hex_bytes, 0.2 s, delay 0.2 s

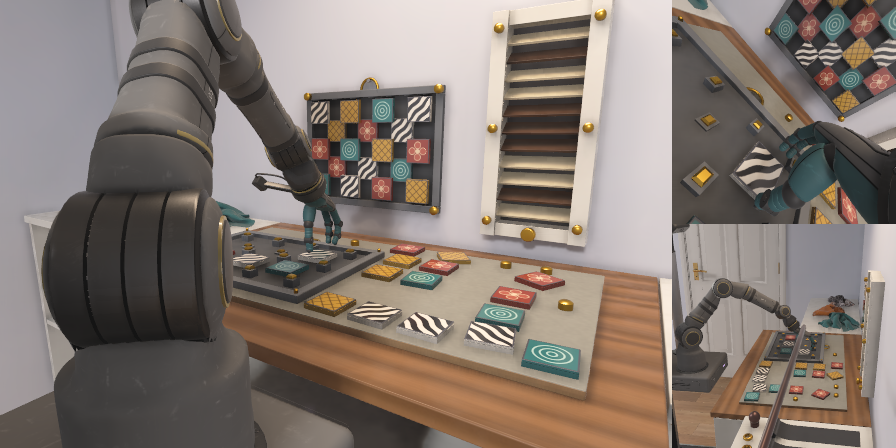R -31 215 839, 1 100 1, 54 -1 84, 58, tips 12 2 104, 18 72 105, 3 73 105. Base. Camera 270, 0 21 98, 100 1 0

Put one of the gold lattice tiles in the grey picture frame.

5E47F082A8008008002CE800800800800800800800800800800800800
